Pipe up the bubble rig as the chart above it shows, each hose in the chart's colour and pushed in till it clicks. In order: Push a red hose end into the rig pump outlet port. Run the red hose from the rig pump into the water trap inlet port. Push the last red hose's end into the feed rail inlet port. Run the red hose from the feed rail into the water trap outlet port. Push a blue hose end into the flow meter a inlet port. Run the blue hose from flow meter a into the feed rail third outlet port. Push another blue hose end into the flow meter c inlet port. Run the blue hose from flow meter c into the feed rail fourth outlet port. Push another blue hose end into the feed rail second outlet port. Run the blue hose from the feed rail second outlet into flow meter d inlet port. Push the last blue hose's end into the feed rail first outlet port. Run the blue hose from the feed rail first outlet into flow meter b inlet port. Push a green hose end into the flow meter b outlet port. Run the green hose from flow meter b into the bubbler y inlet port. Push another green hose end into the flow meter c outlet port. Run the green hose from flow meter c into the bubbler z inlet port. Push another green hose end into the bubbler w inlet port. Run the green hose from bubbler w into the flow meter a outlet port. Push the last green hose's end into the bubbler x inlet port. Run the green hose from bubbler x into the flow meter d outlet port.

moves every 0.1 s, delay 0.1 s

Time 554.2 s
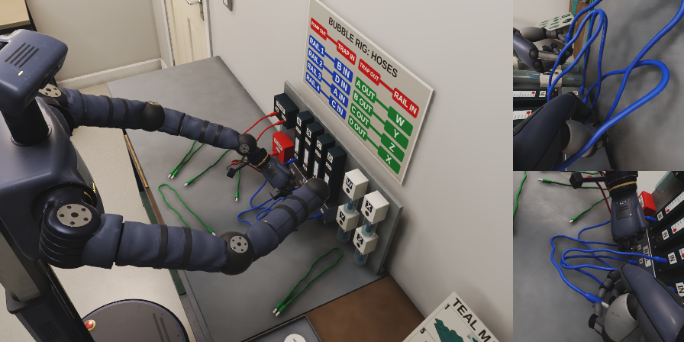C545 R529770457488596473490526596000t518536606i519556608m506545562r490543556l478541551e490705388 L530780504555579528454500589000t517463625i516443626m507455563r490457556l478459551e419719524

hold
hold
L500501501
L501502501
L501502501
L501500501
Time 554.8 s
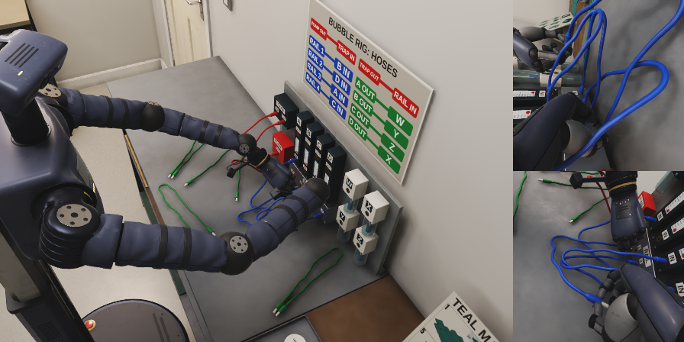C545 R529770457488596473490526596000t518536606i519556608m506545562r490543556l478541551e490705388 L530781504555579528454500589000t517463625i516443626m507455563r490457556l478459551e419719524

L502500501
L503499501
L503499502
L503500503
L503500503
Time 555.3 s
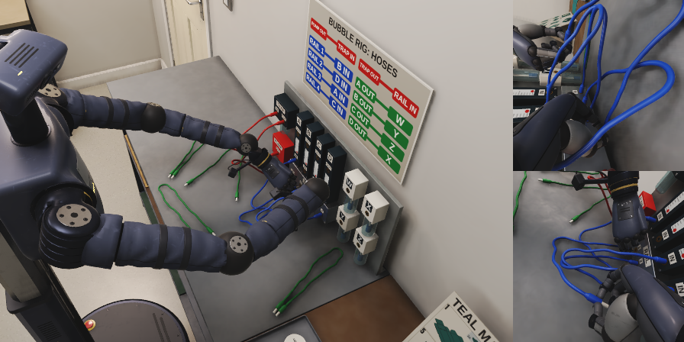C545 R529770457488596473490526596000t518536606i519556608m506545562r490543556l478541551e490705388 L531781505555579528454500589000t517463625i516443626m507455563r490457556l478459551e420719523

hold
L503500503
hold
hold
L498499501
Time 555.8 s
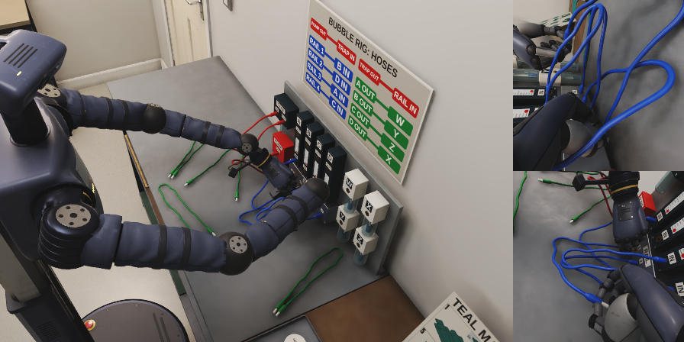C545 R529770457488596473490526596000t518536606i519556608m506545562r490543556l478541551e490705388 L531781505555579528454500589000t518463625i516443626m507455563r490457556l478459551e421719522

L494499499
L494501498
hold
hold
hold
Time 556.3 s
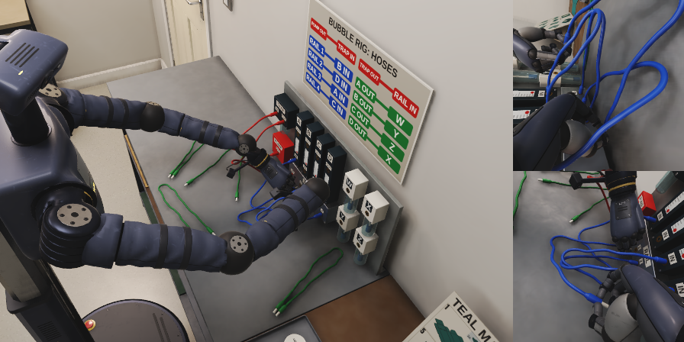C545 R529770457488596473490526596000t518536606i519556608m506545562r490543556l478541551e490705388 L530781504555579528454500589000t517463625i516443626m507455563r490457556l478459551e419719524

hold
L501497500500501500500
L502495499500502500500
L503494499500502500500
L502496499500502500500
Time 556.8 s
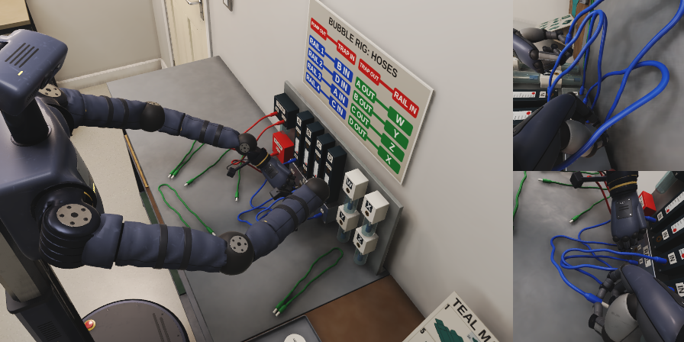C545 R529770457488596473490526596000t518536606i519556608m506545562r490543556l478541551e490705388 L530780504555579528455500589000t517463625i516443626m507455563r490457556l478459551e420719524

L501497500
hold
hold
hold
L500500500
L501500500
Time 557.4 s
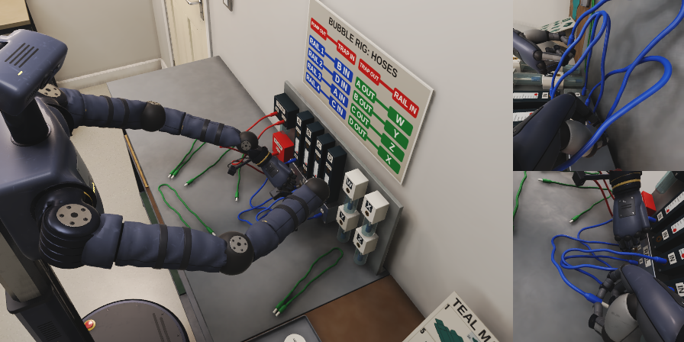C545 R529770457488596473490526596000t518536606i519556608m506545562r490543556l478541551e490705388 L531779504555579527456500590000t517463625i516443626m507455563r490457556l478459551e420719524

hold
L501500500
L502500501
L503499501
L503499502
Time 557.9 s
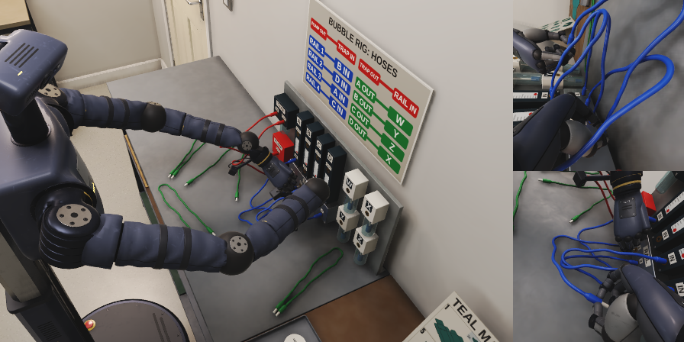C545 R529770457488596473490526596000t518536606i519556608m506545562r490543556l478541551e490705388 L531779504555579527457500590000t517463625i516443626m507455563r490457556l478459551e421719523

L504499503
L504500503
L505500504
hold
hold
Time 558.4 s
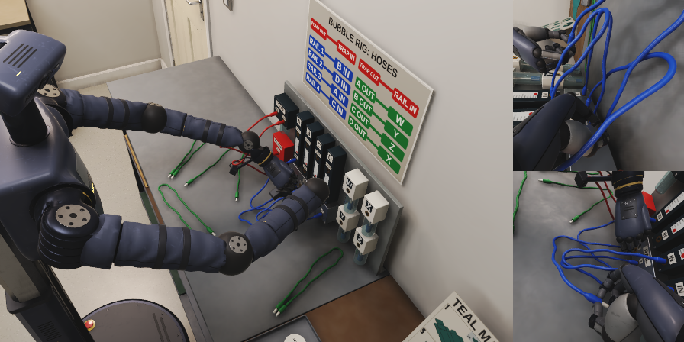C545 R529770457488596473490526596000t518536606i519556608m506545562r490543556l478541551e490705388 L532779504555579526457500590000t519462624i516443626m507455563r490457556l478459551e422718522

hold
L501501503
L500501503
L499501502
hold
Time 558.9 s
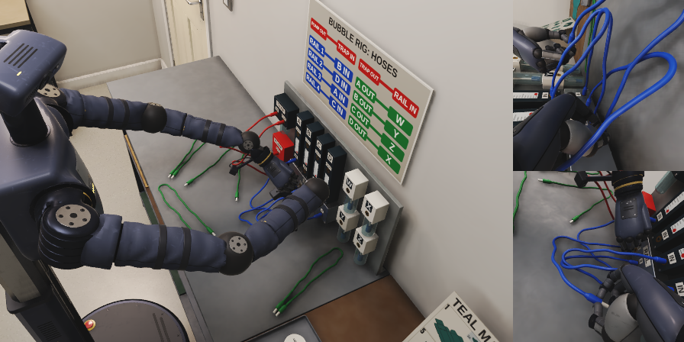C545 R529770457488596473490526596000t518536606i519556608m506545562r490543556l478541551e490705388 L532779504555579526457500590000t519462624i516443626m507455563r490457556l478459551e421718522

hold
hold
L500500501498500499500
L499500501496501498500
L498499501493501496500
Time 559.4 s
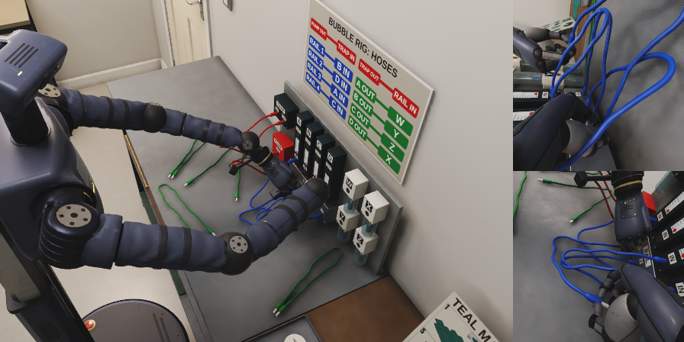C545 R529770457488596473490526596000t518536606i519556608m506545562r490543556l478541551e490705388 L532779504556579525457502590000t519462624i516443626m507455563r490457556l478459551e420719523

L497499501490501495500
L496499501490502495500
L496499501491502496500
L498499500493501497500
L498500500496501498500
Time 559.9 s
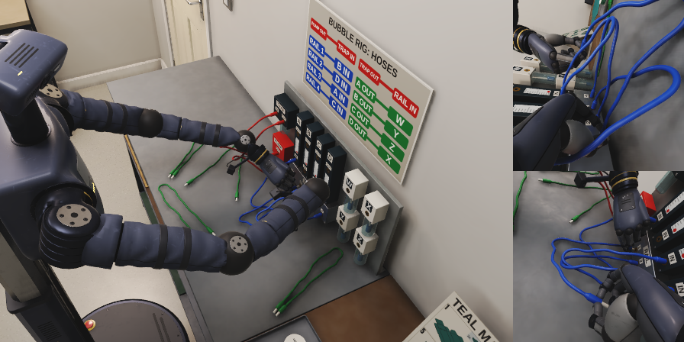C545 R529770457488596473490526596000t518536606i519556608m506545562r490543556l478541551e490705388 L531778504562578512460518590000t518462624i516442626m507455563r490457556l478459551e417724522

L499500500498500499500
hold
hold
hold
L500500499
L501499499
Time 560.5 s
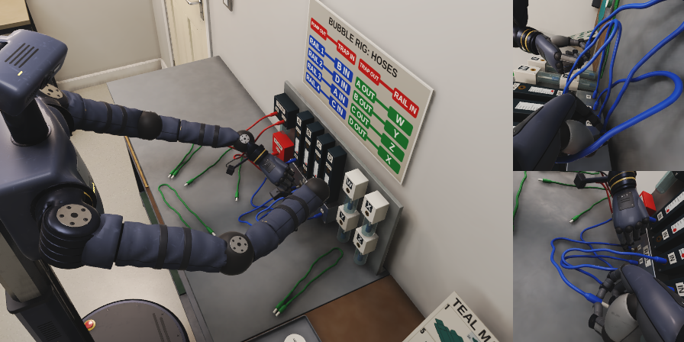C545 R529770457488596473490526596000t518536606i519556608m506545562r490543556l478541551e490705388 L530778504563577509460523589000t518462624i516442626m507455563r490457556l478459551e416725521

L502498500
hold
L502499501
L503500501
L504499501
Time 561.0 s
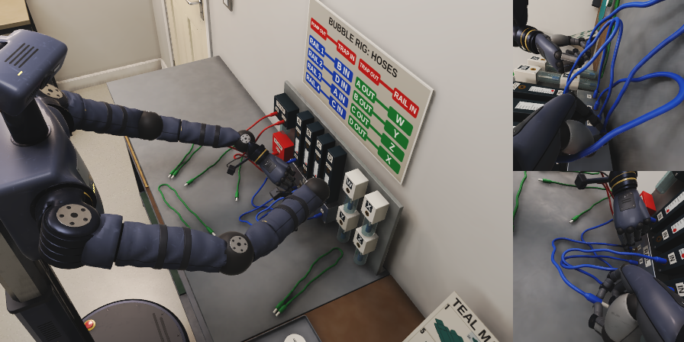C545 R529770457488596473490526596000t518536606i519556608m506545562r490543556l478541551e490705388 L531778504563577509460523589000t518462624i516442626m507455563r490457556l478459551e417725521

L503499502
L503499503
hold
L503500503
hold
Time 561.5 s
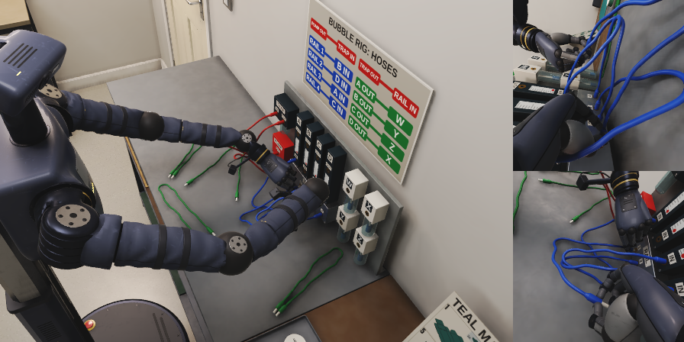C545 R529770457488596473490526596000t518536606i519556608m506545562r490543556l478541551e490705388 L532778504563577508461523589000t519462624i516443626m507455563r490457556l478459551e419725519

hold
hold
L500500501
L498500500
L497501499
L496500498500501500500
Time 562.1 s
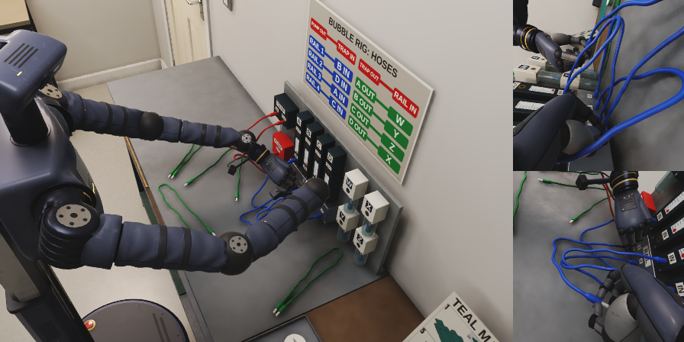C545 R529770457487596473490526596000t518536606i519556608m506545562r490543556l478541551e490705388 L532778503563577509460523589000t519462624i516442626m507455563r490457556l478459551e418725520

hold
L498499500499502501500
L500499503499504503500
L502497504499505503500
L503496504499504502500
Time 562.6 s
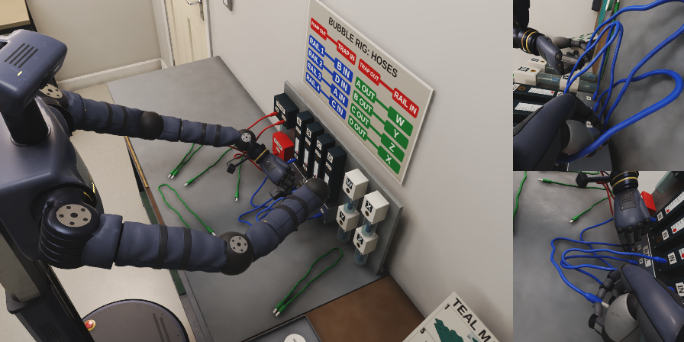C545 R529770457488596473490526596000t518536606i519556608m506545562r490543556l478541551e490705388 L531777503562579505464522590000t518462624i516442626m507455563r490457556l478459551e420723519

L501498502499503501500
hold
L500499501
hold
hold
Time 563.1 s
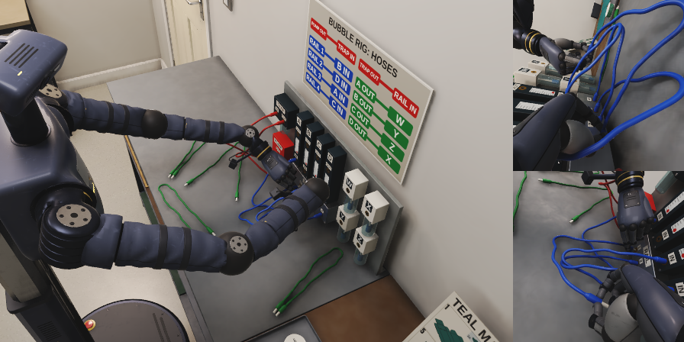C545 R529770457488596473490526596000t518536606i519556608m506545562r490543556l478541551e490705388 L531777504561579503466523591000t518462624i516442626m507455563r490457556l478459551e421722519

hold
L500501500
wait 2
L501500501
L501500502
L502499502
